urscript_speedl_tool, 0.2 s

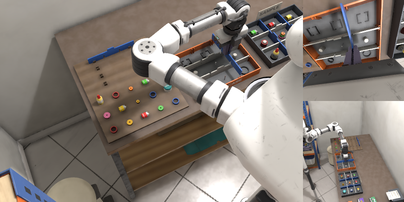R 239 1005 789, 0 100 0, 90 0 44, 3. Base. Camera 1085, -5 87 50, 100 5 0

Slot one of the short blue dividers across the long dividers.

speedl(in_tool([0.005, 0.005, 0.030, 0.00, 0.00, 0.00]), a=5)
rq_move(255)
set_base([0.000, 0.000, 0.00])
